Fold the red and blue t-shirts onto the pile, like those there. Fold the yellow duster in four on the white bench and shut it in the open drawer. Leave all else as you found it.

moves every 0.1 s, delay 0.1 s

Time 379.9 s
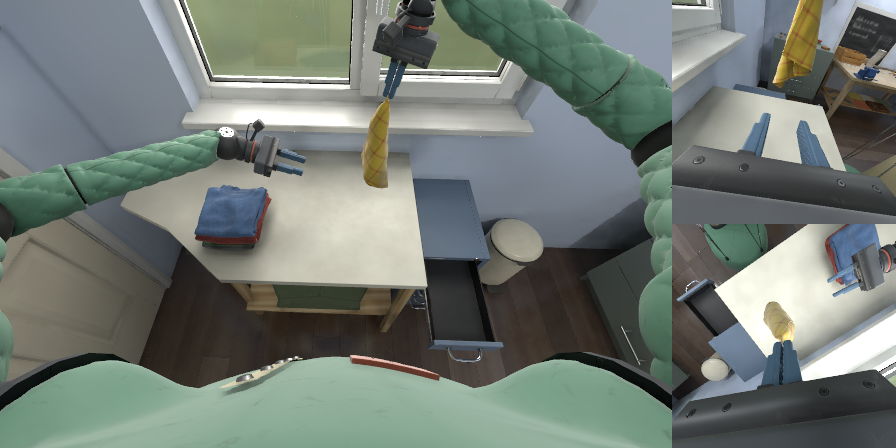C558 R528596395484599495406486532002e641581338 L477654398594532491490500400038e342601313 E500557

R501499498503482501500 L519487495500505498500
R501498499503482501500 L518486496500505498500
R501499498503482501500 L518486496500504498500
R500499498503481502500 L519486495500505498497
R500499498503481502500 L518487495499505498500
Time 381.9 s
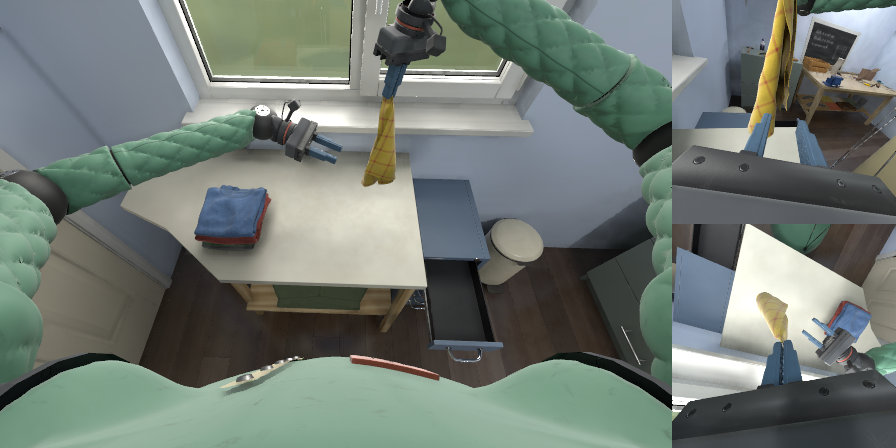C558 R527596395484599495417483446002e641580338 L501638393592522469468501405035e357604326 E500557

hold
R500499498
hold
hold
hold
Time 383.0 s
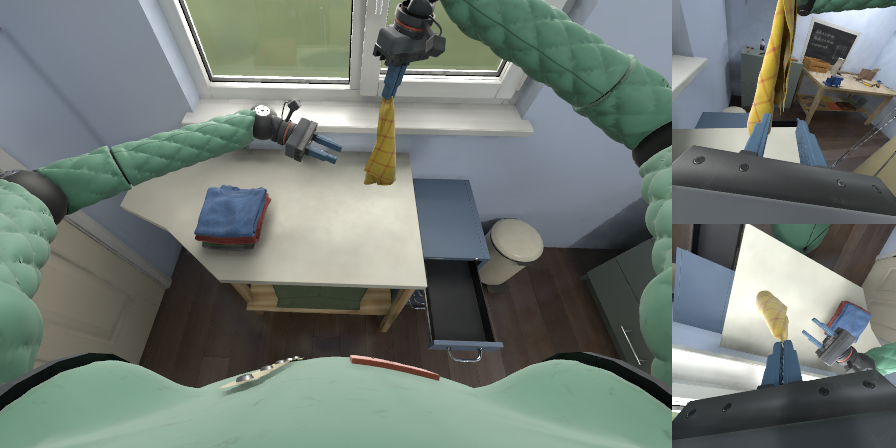C558 R527597395484599495417483446002e641581338 L501638393592522469468501405035e357604326 E500557

hold
hold
hold
hold
hold
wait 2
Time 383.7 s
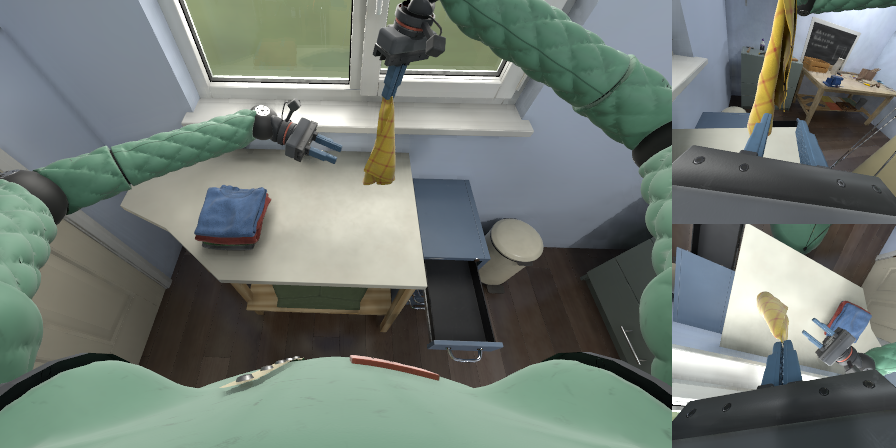C558 R527597395484599495417483446002e641581338 L501638393592522469468501405035e357604326 E500557

hold
hold
hold
hold
hold
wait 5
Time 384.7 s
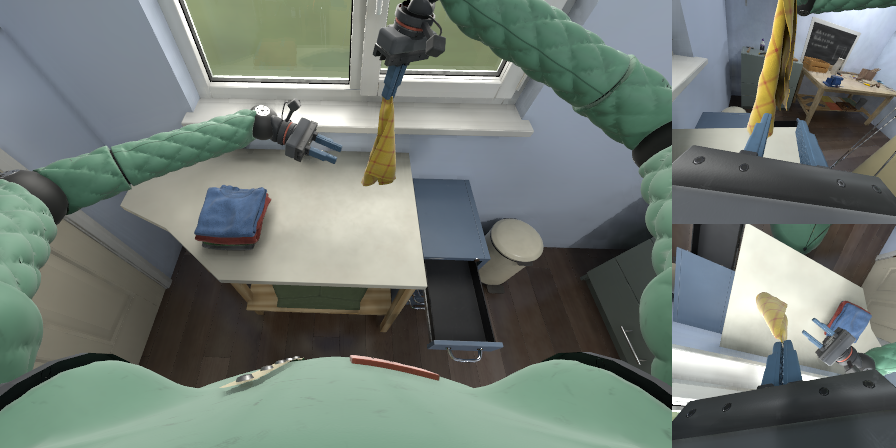C558 R527597395484599495417483446002e641581338 L501638393592522469468501405035e357604326 E500557

hold
hold
L516503491500496500492
L532508482500491501485e509510502
L538510478500489501500e510510502
L535508481500489500500e511511502
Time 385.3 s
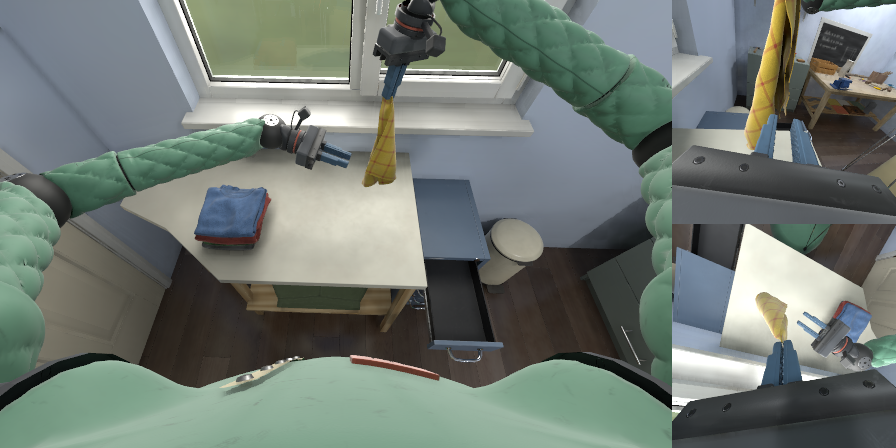C558 R527597395484599495417483446002e641580338 L510641388595523477476500403020e358606326 E500557

L521505488
L507501494500498500500
hold
hold
L500498499
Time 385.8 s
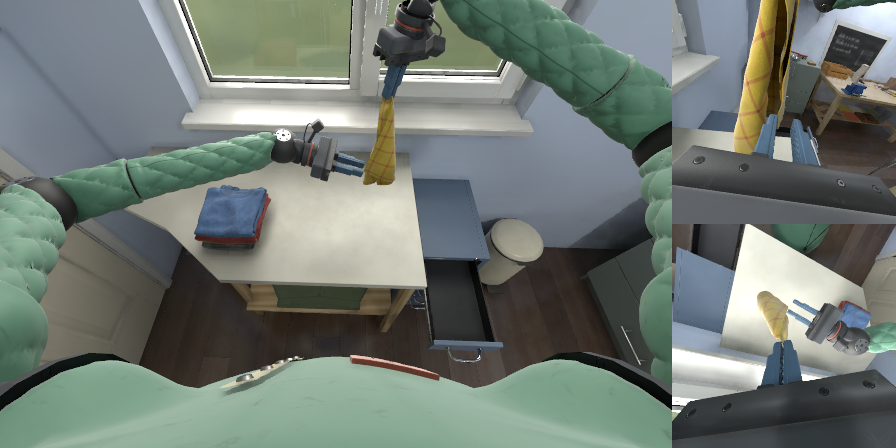C558 R527597395483598495417483446002e641581338 L517643385596523484484500401020e359608326 E500557

hold
hold
hold
L500498499
hold
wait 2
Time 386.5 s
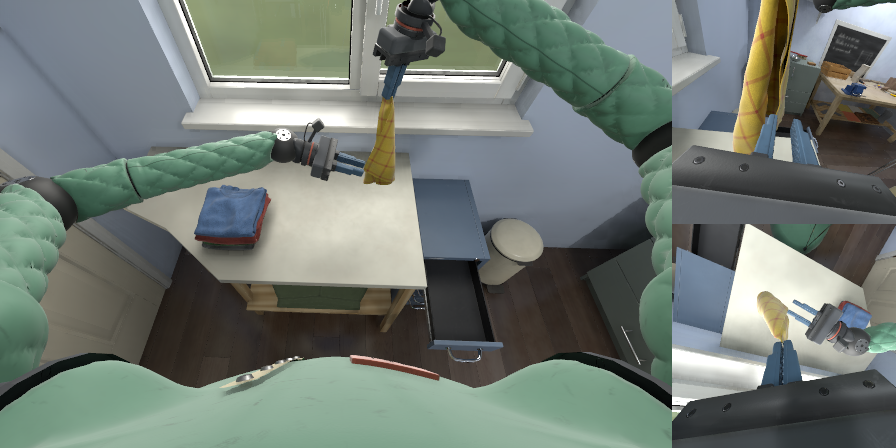C558 R527597395484598495417483446002e641581338 L517643385596523484484500401020e359608326 E500557

hold
hold
hold
hold
hold
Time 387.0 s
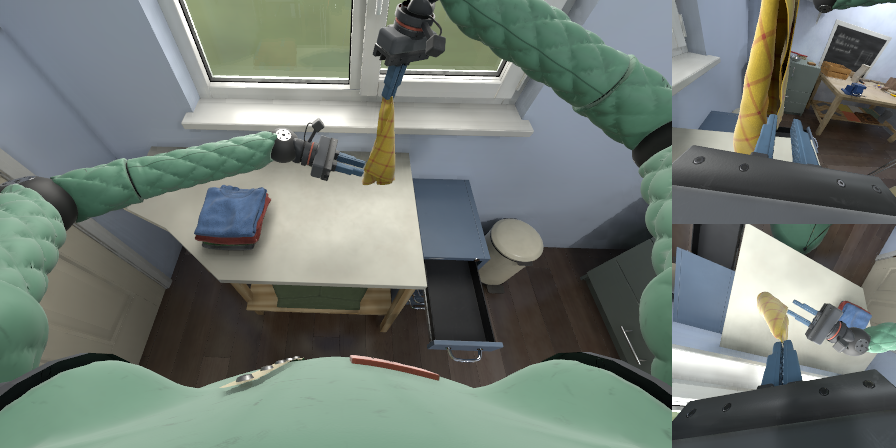C558 R527597395484598495417483446002e641581338 L517643385596523484484500401020e359608326 E500557

hold
hold
hold
hold
hold
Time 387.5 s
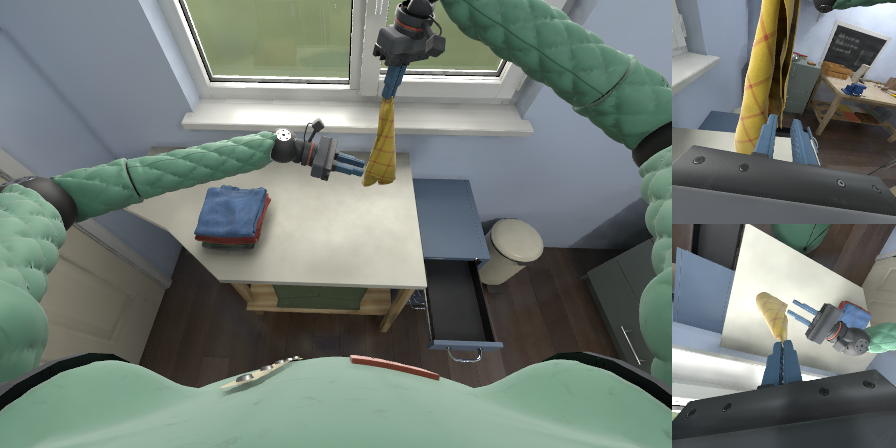C558 R527597395484598495417483446002e641581338 L517643385596523484484500401020e359608326 E500557

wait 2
L504501500
L508503501500499500497
L513503499
L515502497
L510500496
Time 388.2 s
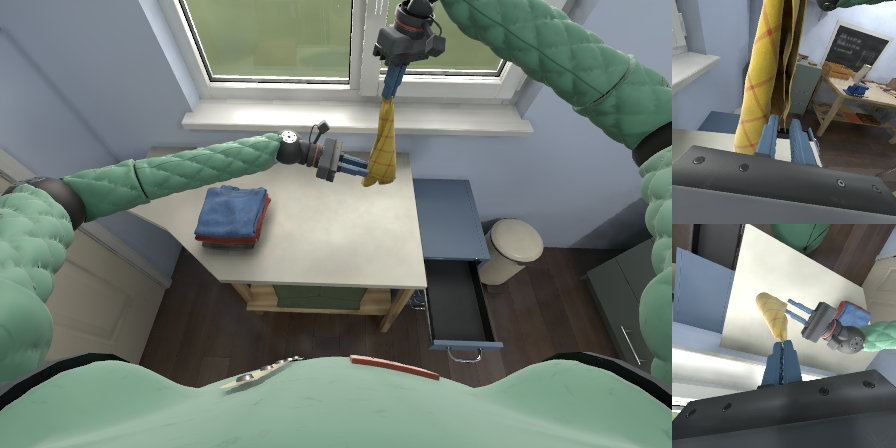C558 R527597395484599495417483446002e641581338 L522645385596523485485500401017e362610327 E500557

L503499497
hold
L499498499501500500483
hold
L500499499
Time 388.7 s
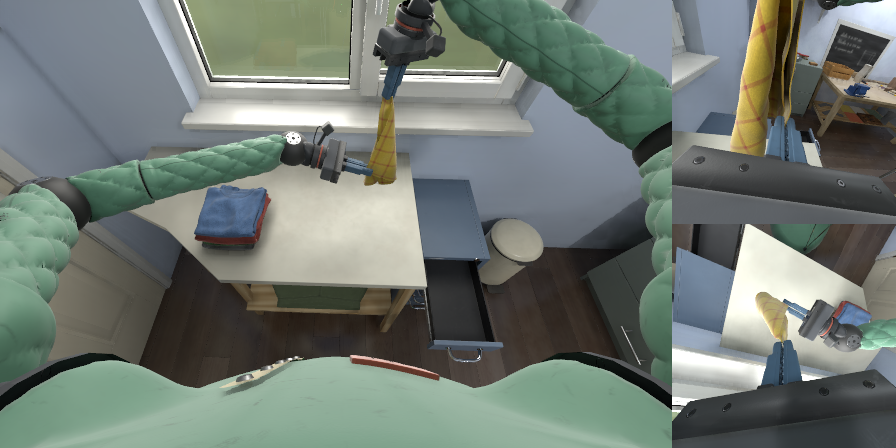C558 R527597395484598495417483446002e641581338 L523645384596523485485500401002e363611328 E500557

hold
hold
hold
hold
hold
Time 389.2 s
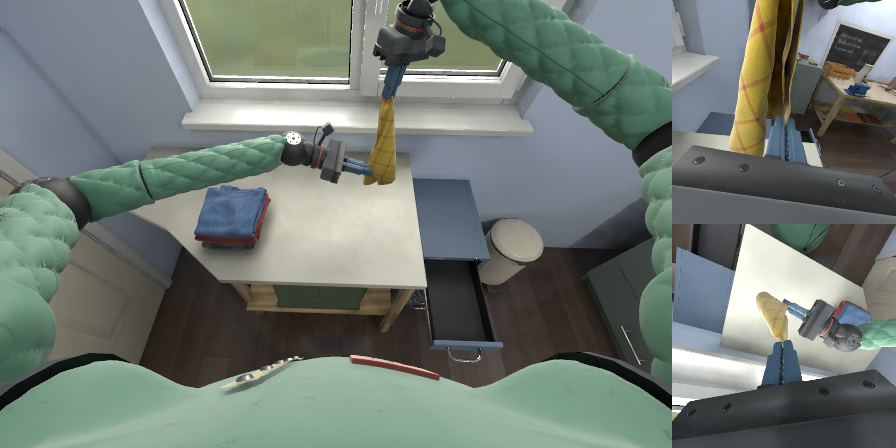C558 R527597395483598495417483446002e641581338 L523645384596523485485500401002e363611328 E500557

L499499499
hold
hold
hold
hold
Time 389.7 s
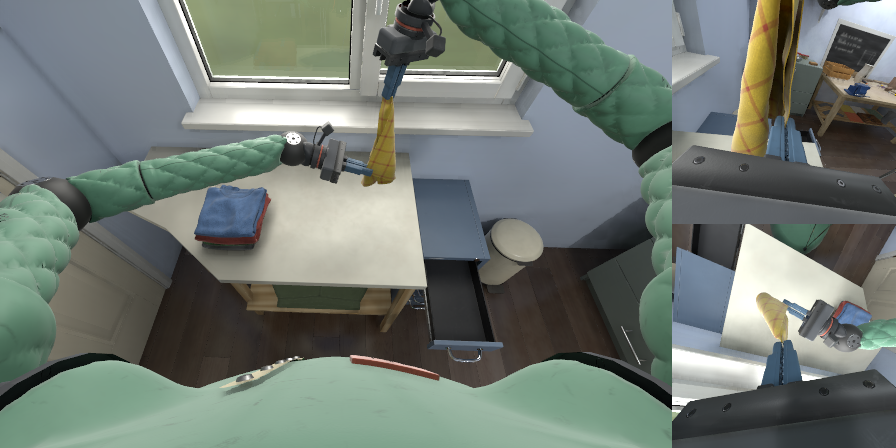C558 R527597395484598495417483446002e641581338 L523645384596523485485500401002e363611328 E500557

hold
hold
hold
hold
hold
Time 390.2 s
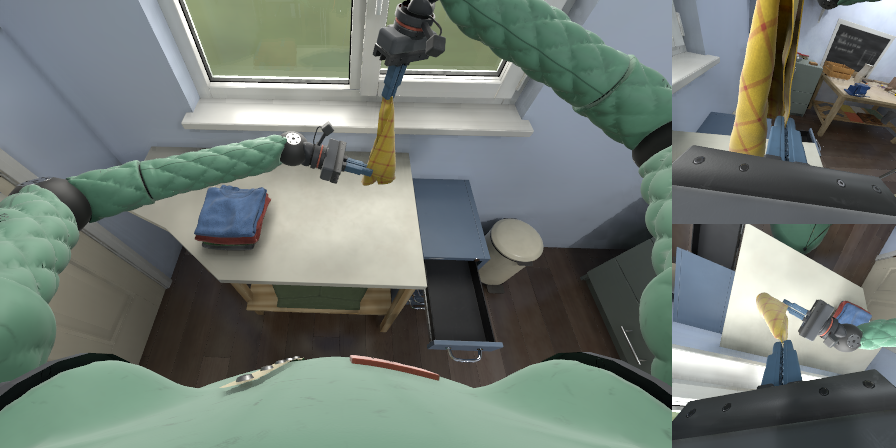C558 R527597395484598495417483446002e641581338 L523645384596523485485500401002e363611328 E500557

hold
hold
hold
hold
hold
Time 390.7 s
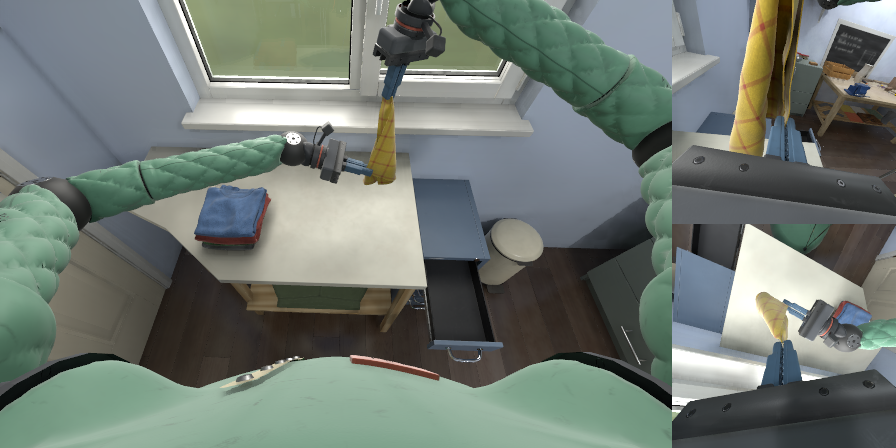C558 R527597395484598495417483446002e641581338 L523645384596523485485500401002e363611328 E500557

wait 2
L499498499
R500500498500504500500 L496498500500500501500e502496504
R500501498499509500500 L493499501500499503500
R500503497498513500500 L490498501501498505500
R500505496498516499500 L488499501502498506500
R501506495498517499500e500503499 L487498502502497507500
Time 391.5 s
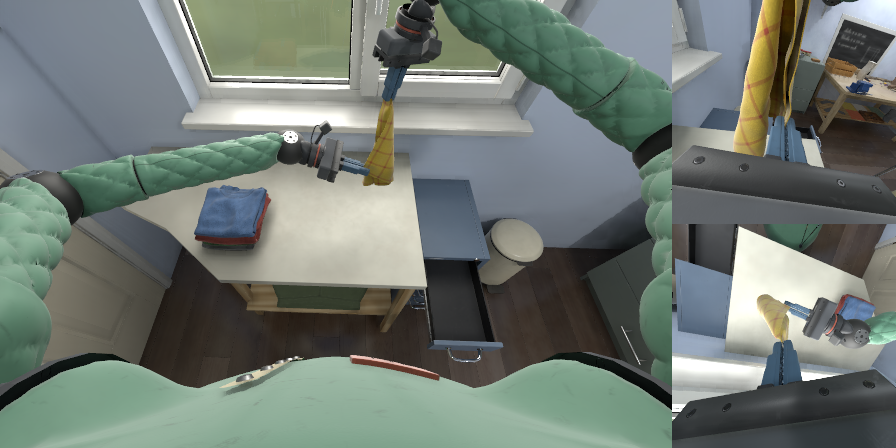C558 R528598394483598495410483460002e641582337 L520645385595528487487500401002e360604329 E500557

R501507495498517500500 L487499501501497507500
R501507495498518500500 L487498500501497507500
R501508495498518499500 L486499500502497507500
R501508495497517499500 L486498500502498507500e496478507
R500508494497517500500 L487498500501498507500e496477507
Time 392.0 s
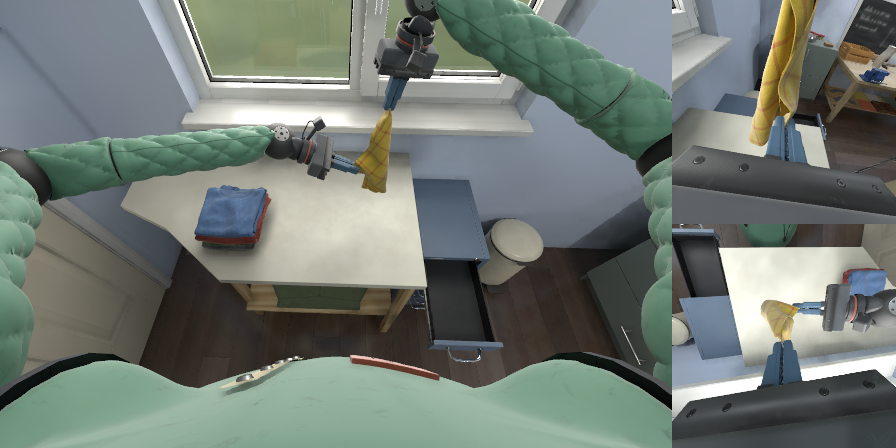C558 R528603392483599497402483490002e643584335 L513645386592539493492502400002e355593331 E500557

R501509494498518500500 L487499499501498508500e497475508
R501509494498518499500 L486499499502498508500e498473508
R501510494498518499500 L485498498502498509500e499469509
R501510493498517499500 L486498497502498511500
R502511492498518499500 L485499496502498512500
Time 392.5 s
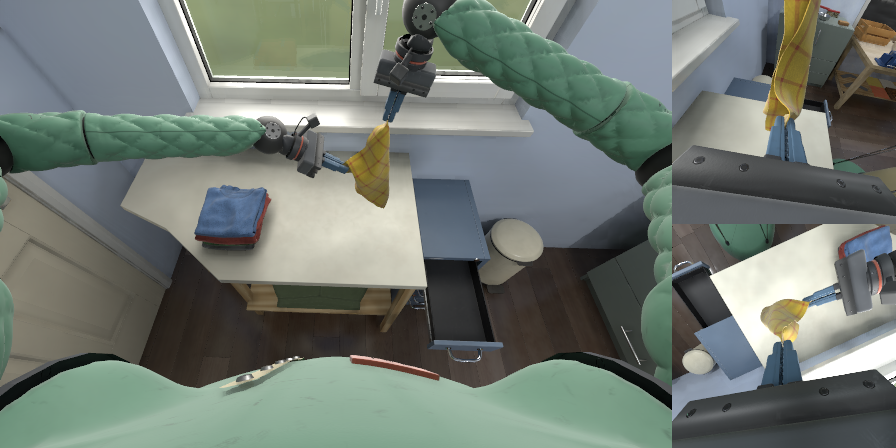C558 R529608390483599498404484524002e645587332 L506645386585552498495504400002e351576334 E500557

R502511493498518499500 L485498495502498511500
R501513492498518499500 L485498494502498511500
R501512492498517499500 L486499493502499511500
R501513491498517499500 L485499493502499511500e510465510
R501513491498517499500 L487499492502498511500e510466509
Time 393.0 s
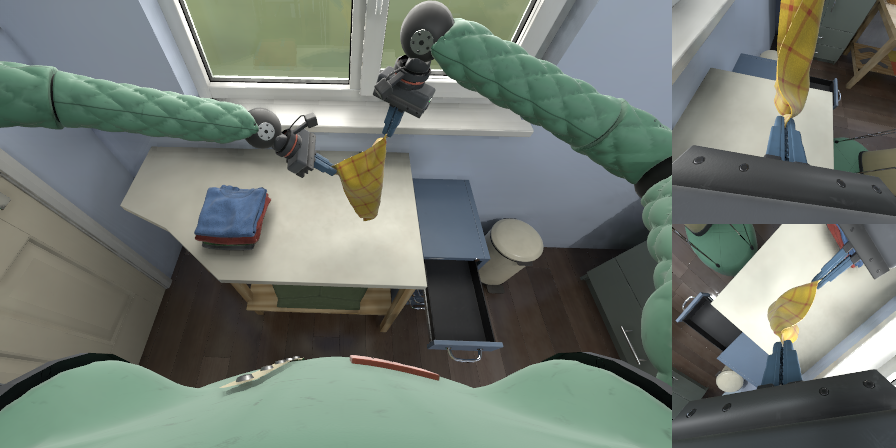C558 R530616386485599500418488555002e646592329 L497645384573568503498507400002e351553338 E500557

R501514491498518499500 L488498493502498511500e511473508
R501514490498518500500 L489499492501499511500e507486505
R501514490498518499500 L490498492500499512500e505495504
R500514490498517499500 L490499492499499513500e508496506
R500516489498517499500 L490499492499500514500e515489510
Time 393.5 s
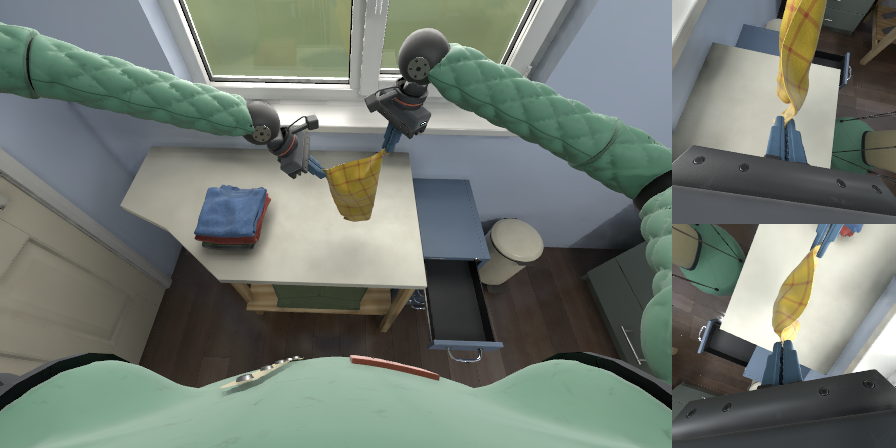C558 R530624382486599501441491580002e647597326 L490645381557582507499509400002e354538340 E500557

R501516489498518499500 L491498491498500514500e519483512
R501516488498518499500 L493497491498500513500
R501516488498518499500 L493497490498500514500
R501516487498518500500 L493498489498500514500e517495511
R500517487498517500500 L493497489497501513500e513504509
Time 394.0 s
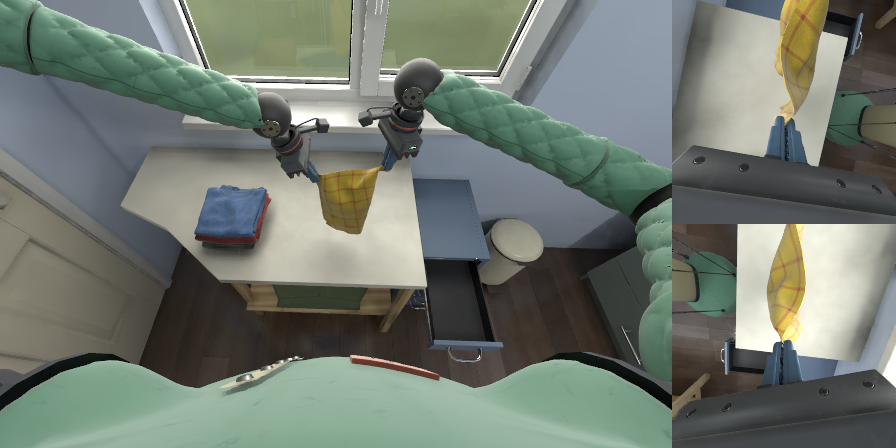C558 R530635376488599501474496597002e648604320 L485644376532595504497505400002e362528345 E500557

R499516487498516499500 L494498490497500512500e515502510
R499514489498514499500 L495497491498500511500
R499510491498511500500 L496498492499500509500
R500508493499509500500 L497498494499500507500
R500504496 L499498496
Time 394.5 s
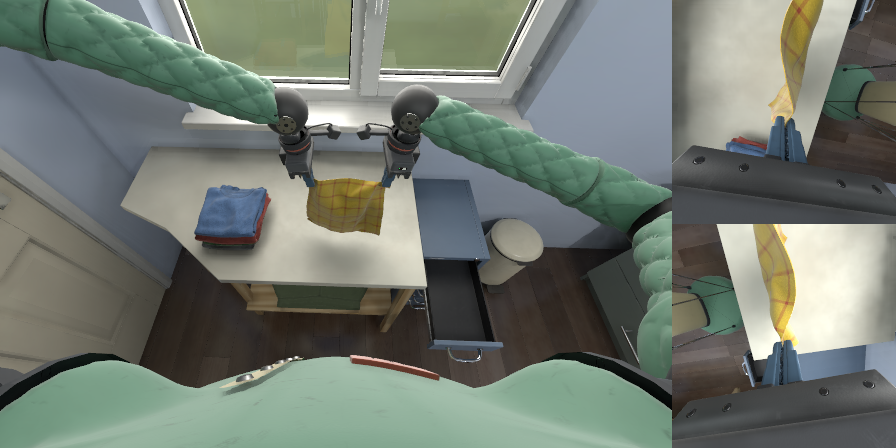C558 R530642371489599500499500600002e649608317 L483644372514599500497501400002e368526349 E500557

R499500497
L499499499500500500500
hold
hold
R499499499
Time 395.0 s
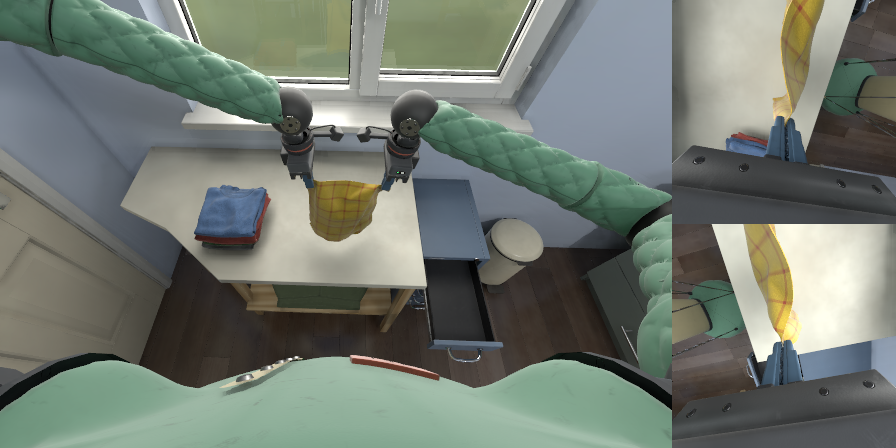C558 R530643370489599501503500600002e649609316 L482644372511599499496500400002e370525350 E500557

R499499499500501500500
R498499499
hold
hold
hold
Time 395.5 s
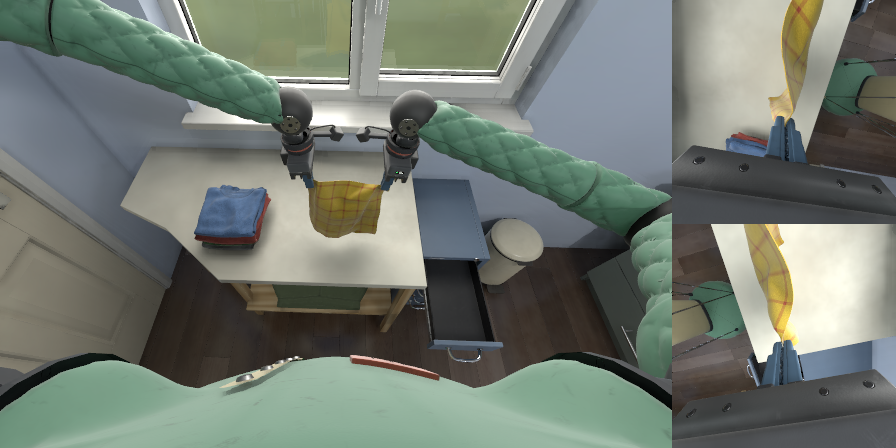C558 R530644370489599501504500600002e648610316 L482644372511599499496500400002e370525350 E500557

hold
hold
hold
hold
hold
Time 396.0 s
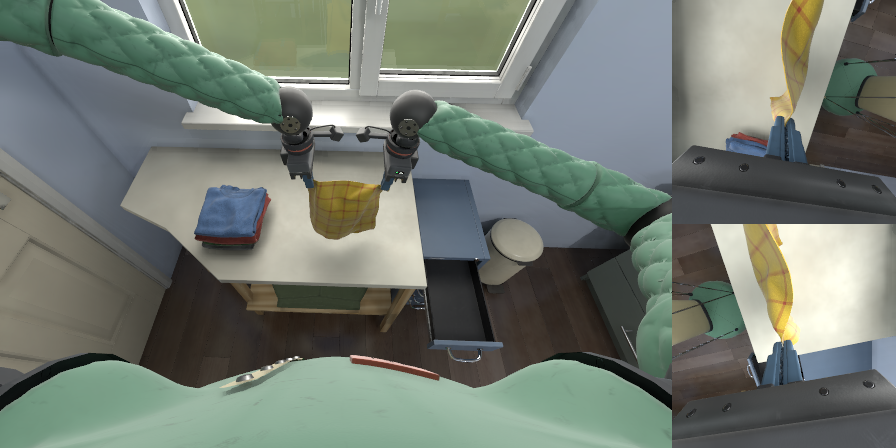C558 R530644370489599501504500600002e648610316 L482644372511599499496500400002e370525349 E500557

hold
hold
hold
hold
hold
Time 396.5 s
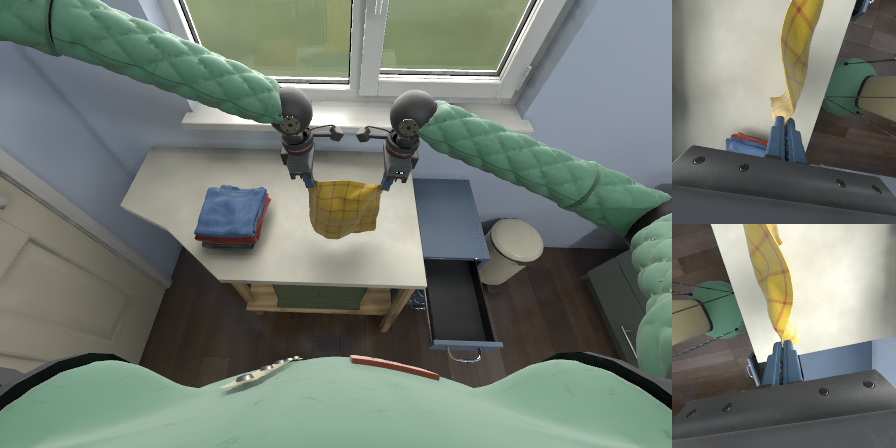C558 R530644370489599501504500600002e648610316 L482644372511599499496500400002e370525349 E500557

hold
hold
hold
hold
hold
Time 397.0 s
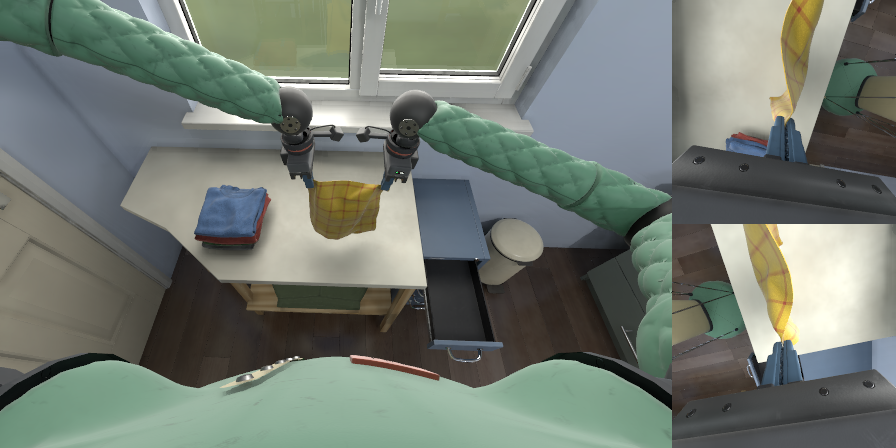C558 R530644370489599501504500600002e648610316 L482644372511599499496500400002e370525349 E500557

hold
R502500509 L498500508
R505501518500500499500 L496501517
R505501521 L495502521
R505501520 L496502520
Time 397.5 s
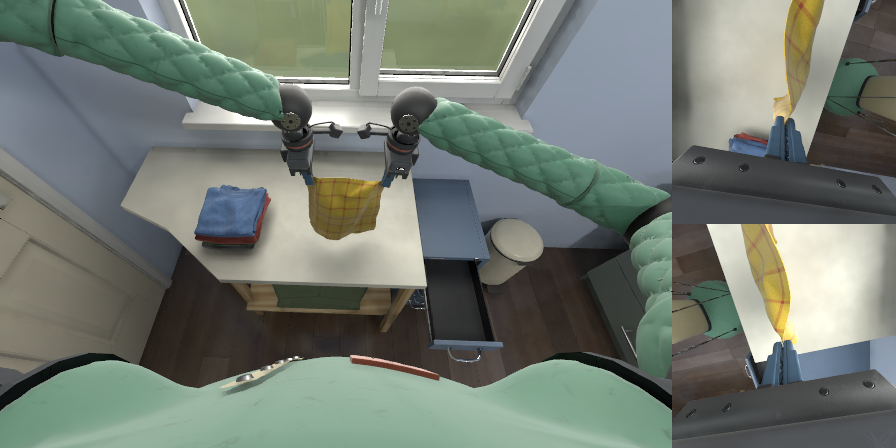C558 R531644374490599500503500600002e648609318 L482644376511599499496500400002e370526350 E500557

R503500512 L497501511e506504504
L498499502501499500500e505501503
R500498498
L500498497
hold
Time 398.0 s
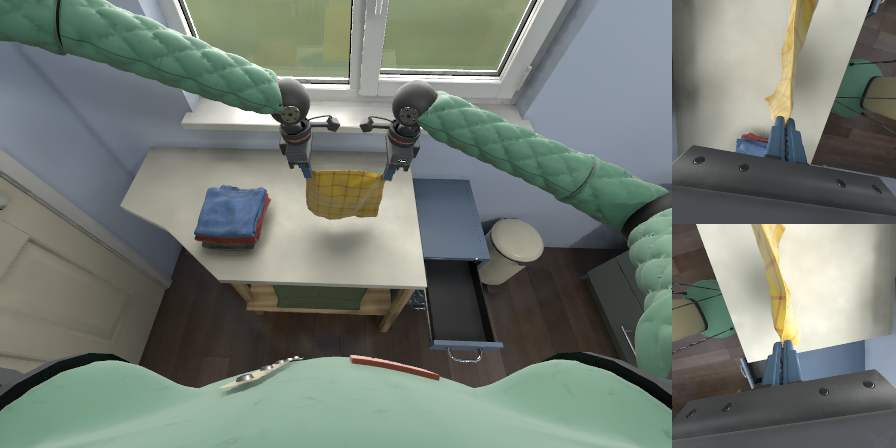C558 R533645379490600501504500600002e647608318 L481645381511599500497500400002e370526349 E500557

hold
L499500500
hold
L500499499
hold
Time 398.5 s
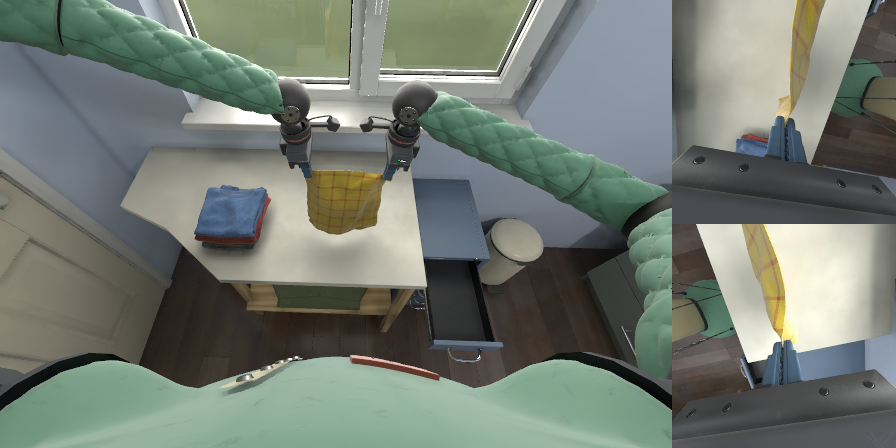C558 R533645380490600500504500600002e647609318 L481645381511599500497500400002e370526350 E500557

hold
hold
hold
hold
hold
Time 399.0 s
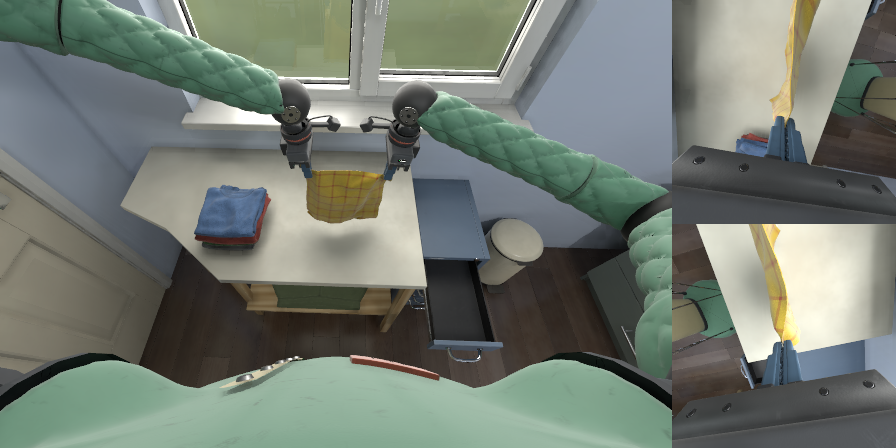C558 R533645380490600501504500600002e647608318 L481645381511599500497500400002e370526350 E500557

hold
hold
hold
hold
hold
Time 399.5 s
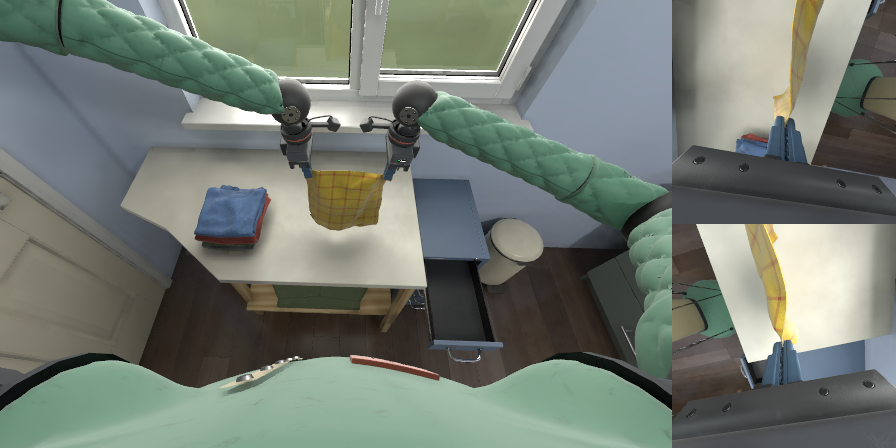C558 R533645380490600501504500600002e647608318 L481645381511599500497500400002e370526350 E500557

hold
hold
hold
hold
hold
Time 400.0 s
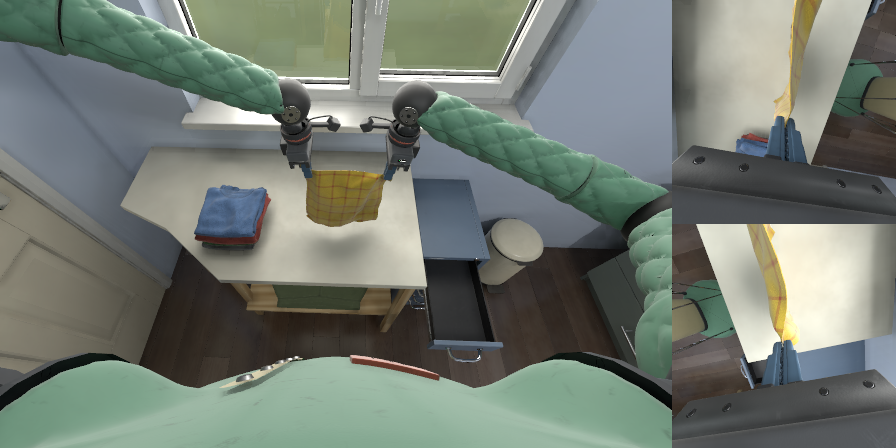C558 R533645380490600501504500600002e647608318 L481645381511599500497500400002e370526350 E500557

hold
hold
hold
hold
hold
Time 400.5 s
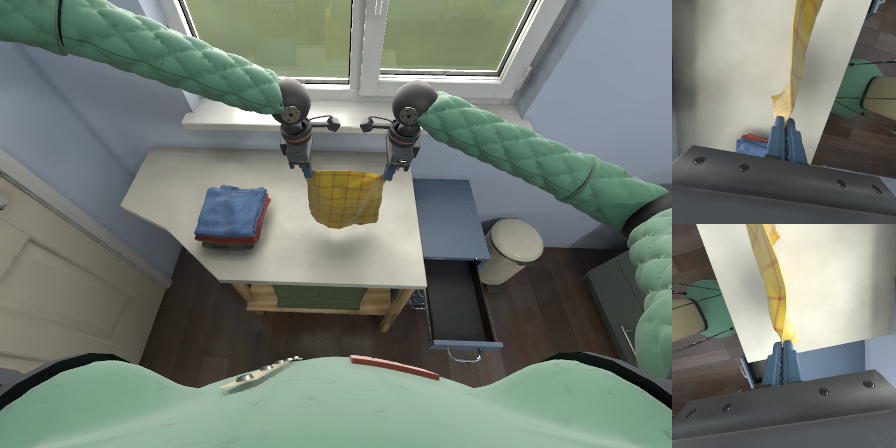C558 R533645380490600501504500600002e647608318 L481645381511599500497500400002e370526350 E500557

hold
hold
hold
hold
hold
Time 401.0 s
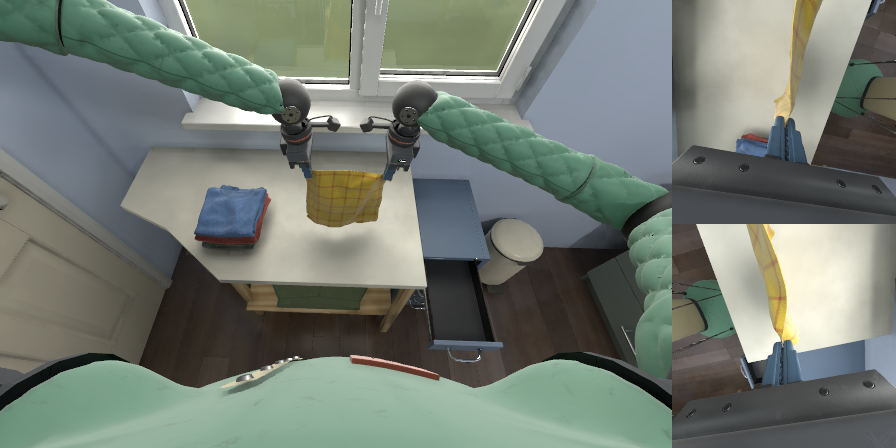C558 R533645380490600501504500600002e647608318 L481645381511599500497500400002e370526350 E500557

hold
hold
hold
hold
hold
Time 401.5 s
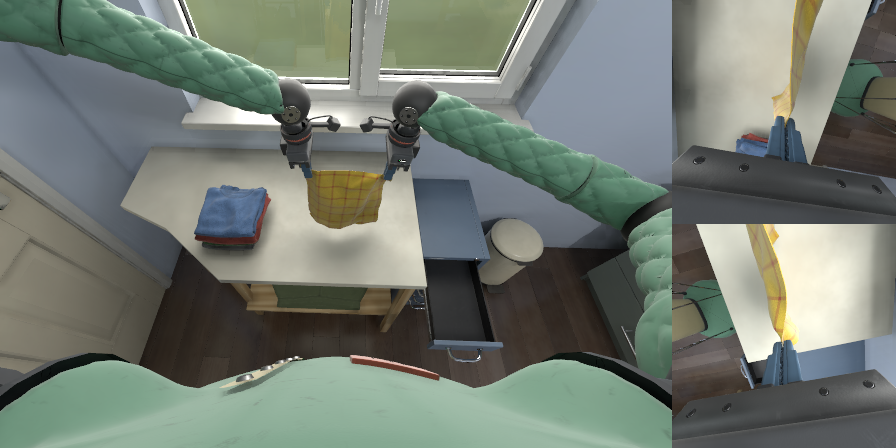C558 R533645380490600501504500600002e647608318 L481645381511599500497500400002e370526350 E500557

hold
hold
hold
hold
hold
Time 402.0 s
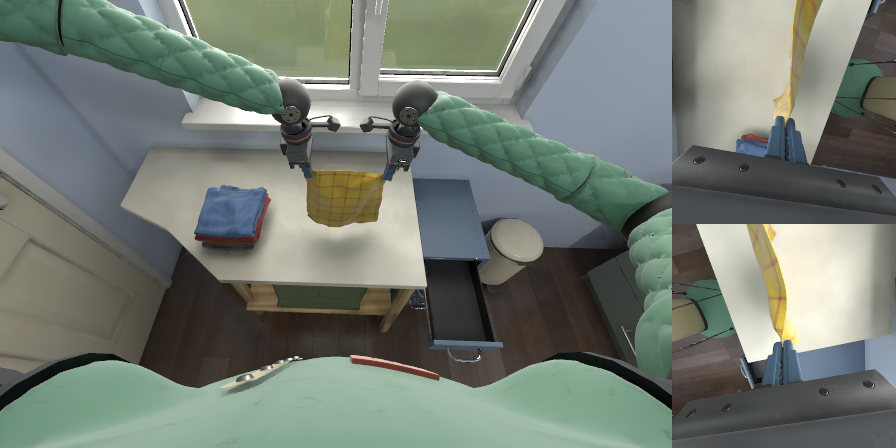C558 R533645380490600501504500600002e647608318 L481645381511599500497500400002e370526350 E500557

hold
hold
hold
R500502517502500498500 L499502516502500503500
R501506534504500495500 L499507533504500505500
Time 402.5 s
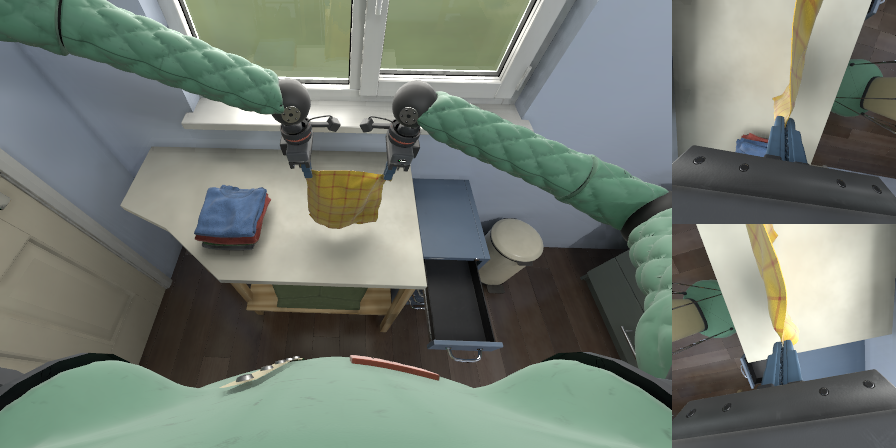C558 R533645380490600501504500600002e647608318 L481645381511599500497500400002e370526350 E500557

R502514535506500493500 L500514535506500506500e526506515
R501521523508500493500 L499520523508500507500e520517513
R500527498510500495500 L499526498511500505500e505532507
R498531473511500498500 L498532473512500501500e499532503
R497533461511500500500 L497533462511500500500e496533501
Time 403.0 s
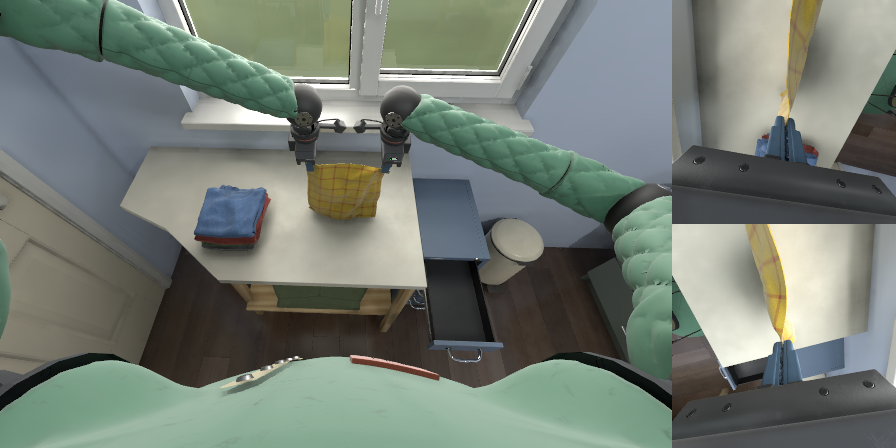C558 R534655391500599512503488599002e642610321 L481655393500599512496512401002e377533354 E500557

R498531463509500500500 L497531463509500500500e489547498
R498532465508500500500e501510489 L498533464508500499500e490550496
R498533466508500499500e506515479 L497534465509500499500
R498532466508500500500e505519474 L497532465509500500500
R499531463508500500500 L499531463508500500500
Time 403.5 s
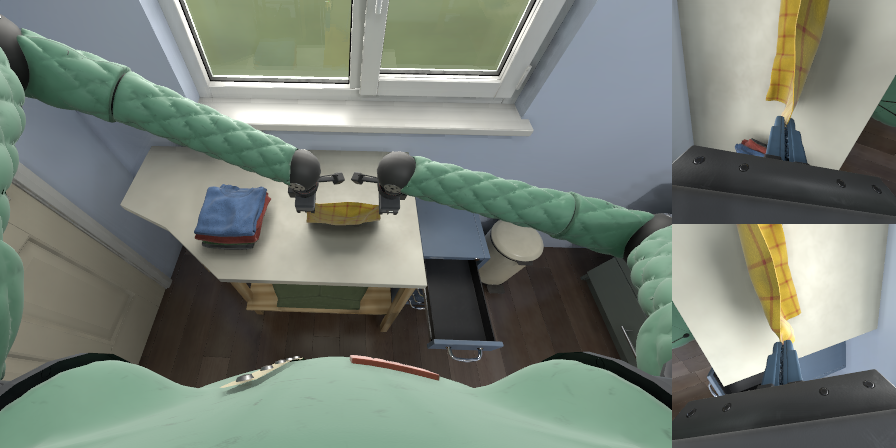C558 R533673373501596529503471596002e649618309 L480673375501595530496530405002e373553354 E500557

R499531461508500500500 L499531461507500500500
R498528462507500500500 L498528462507500499500
R498525465506500500500 L498525465506500499500e493548486
R498523468506500500500 L497524468506500500500e492548484
R498518475505500499500 L497519474505500500500e496535488
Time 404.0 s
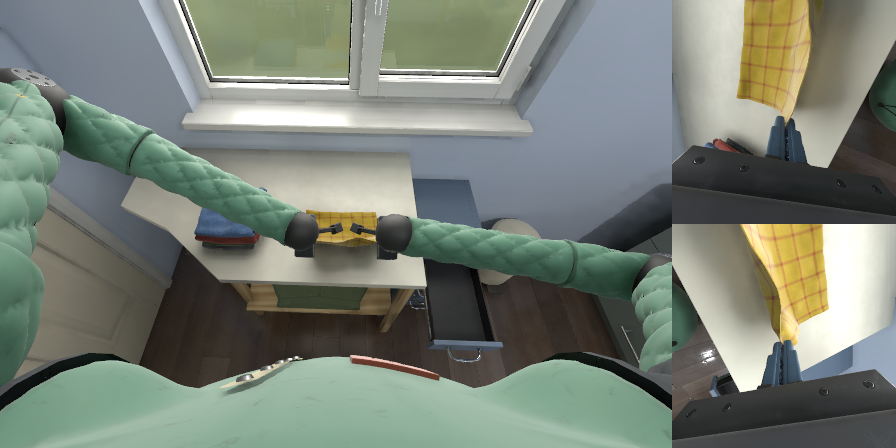C558 R532690353501591542503458591002e651627295 L479690355502591542497542409002e372576350 E500557

R499513481503500499500 L499512482504500500500e496527489
R499507489 L500507490502500500500e496519491
L500502496e498506497
hold
hold
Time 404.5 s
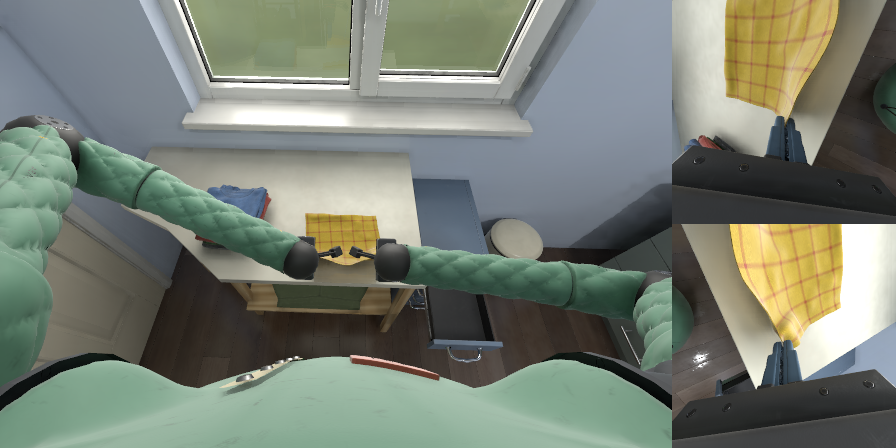C558 R532697345502588547503453588002e652631290 L479697347501588547497547412002e370589345 E500557

hold
hold
hold
R500499499 L498498499
hold
hold
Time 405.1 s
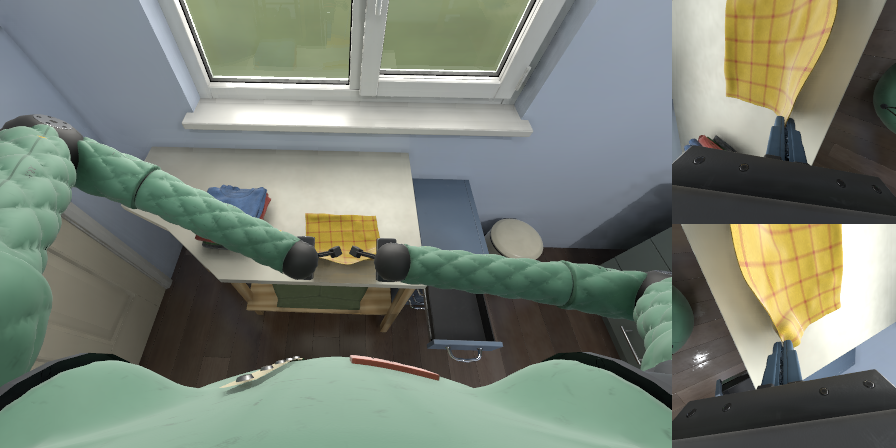C558 R532697345502589546503453588002e652631290 L479696347501588547497547412002e370589345 E500557

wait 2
R500488504497500500500 L500489504496500500500
R500476510493500501500 L501477510492500500500
R500464515488500501500 L501465516488500500500e494460509
R500456519485500500500 L501457519485500500500e494453509
R500451519485500500500 L501452519484500500500e493451507
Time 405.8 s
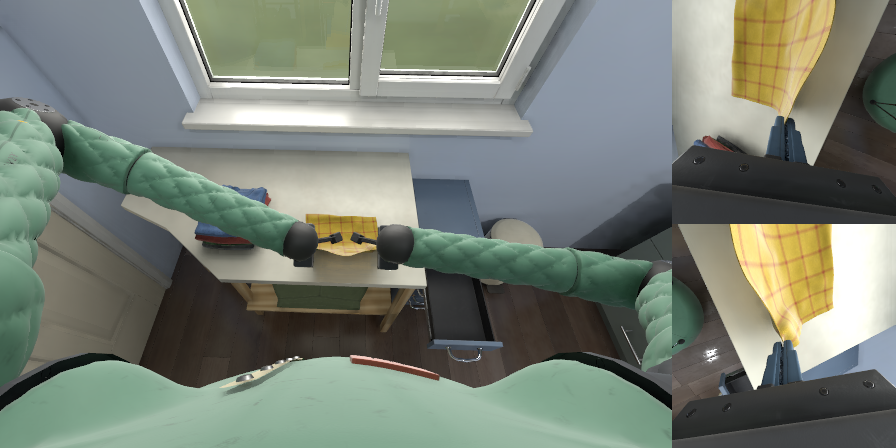C558 R532688350501593537503463593002e652626295 L479688351501593537497537407002e368579347 E500557

R500451516486500500500 L500451516485500500500e495454505
R500450514487500500500 L500450514487500501500e496457504
R500448513488500501500 L500448513489500501500e496460502
R500453511490500500500 L500452511490500500500
R500458509491500500500 L500458509491500500500
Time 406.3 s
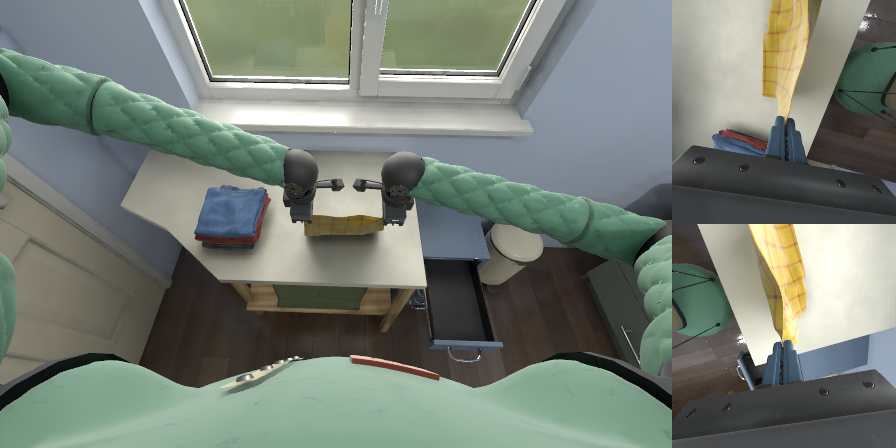C558 R533661358500599512503488599002e651615309 L479661360501599512496512401002e365554349 E500557

R499464507493500500500 L500464507493500500500
R499473504495500500500 L500473504495500500500
R499486501 L499486501
hold
hold
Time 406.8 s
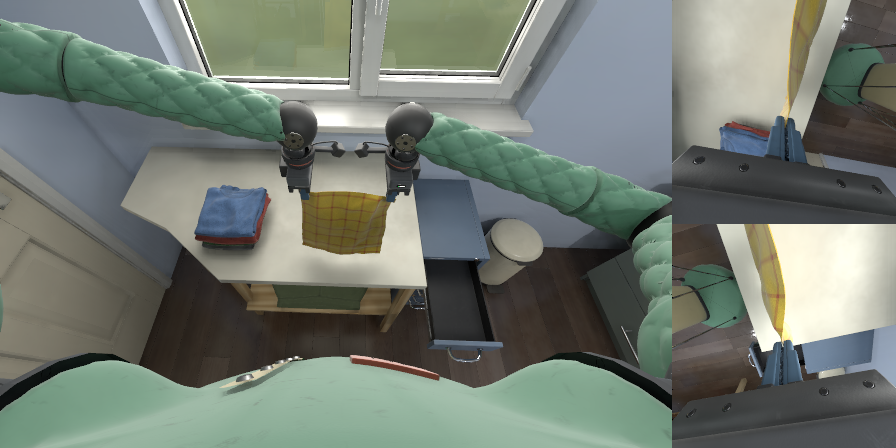C558 R533645362500600501503499600002e649610316 L480645364501600500496500400002e363545347 E500557

hold
R500499499 L500499499499500500500
R500499499499500500500
hold
R500499499
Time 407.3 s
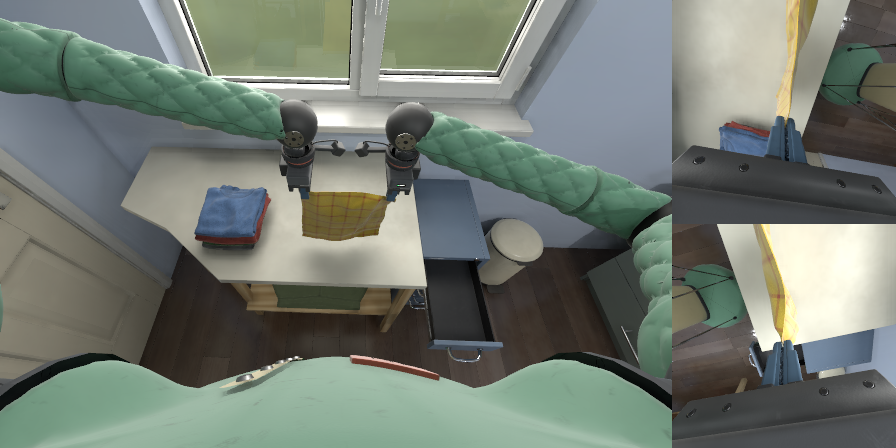C558 R533645362500600500503500600002e649610316 L480645364501600500496500400002e363545347 E500557

R500499499
hold
hold
hold
hold
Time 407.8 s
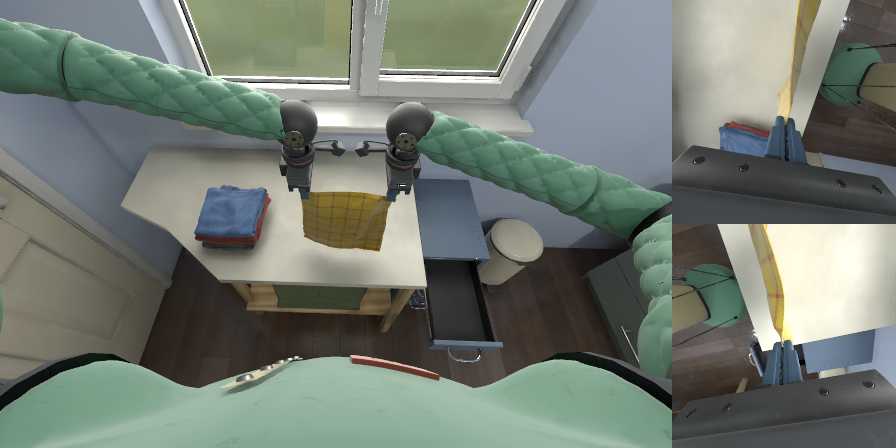C558 R533645362500600500503500600002e649610316 L480645364501600500496500400002e363545347 E500557

hold
hold
hold
hold
hold
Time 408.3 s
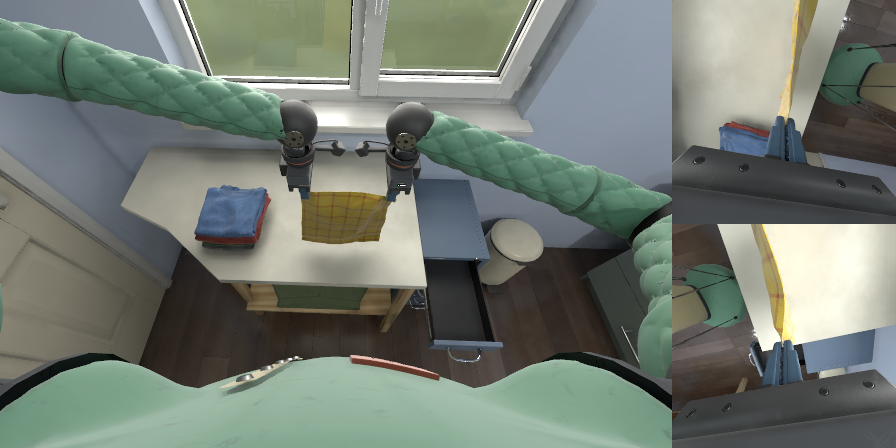C558 R533645362500600500503500600002e649610316 L480645364501600500496500400002e363545347 E500557

hold
hold
hold
hold
hold
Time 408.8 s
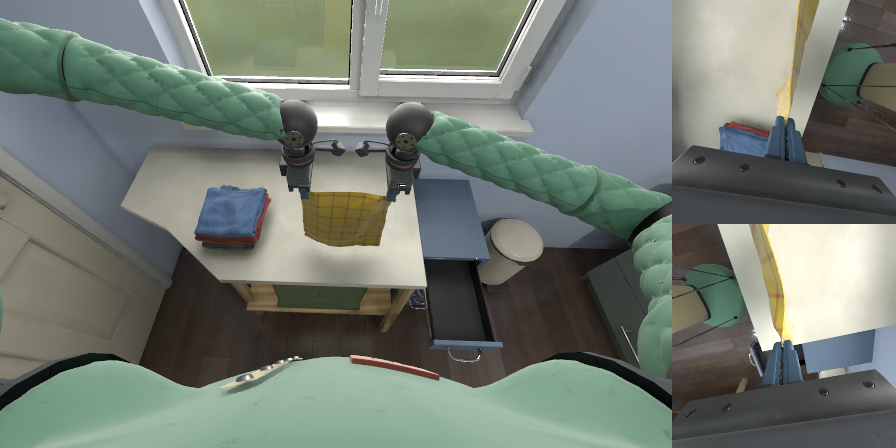C558 R533645362500600500503500600002e649610316 L480645364501600500496500400002e363545347 E500557

hold
hold
hold
hold
hold
